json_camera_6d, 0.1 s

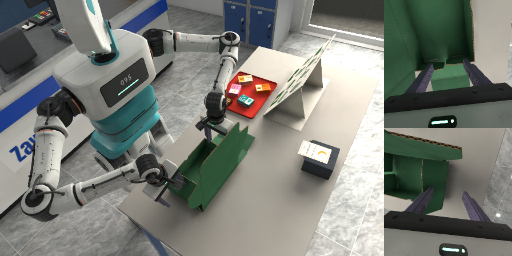R -65 240 1008, 25 50 83, -58 77 -29, 85. L 114 72 1182, 12 65 75, -76 -42 49, 86. Base. Camera 1818, -12 -65 -75
{"right": {"position": [-0.065, 0.240, 1.008], "rotation": [0.780, 0.409, -0.474, -0.576, 0.765, -0.287], "gripper": 0.085}, "left": {"position": [0.114, 0.072, 1.182], "rotation": [-0.632, 0.637, -0.441, -0.765, -0.422, 0.487], "gripper": 0.086}, "base": [0.000, 0.000, 0.000]}

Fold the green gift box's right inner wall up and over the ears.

{"right": {"position": [-0.041, 0.237, 1.029], "rotation": [0.780, 0.408, -0.475, -0.576, 0.766, -0.287], "gripper": 0.085}, "left": {"position": [0.115, 0.076, 1.187], "rotation": [-0.632, 0.635, -0.444, -0.765, -0.421, 0.487], "gripper": 0.086}, "base": [0.000, 0.000, 0.000]}
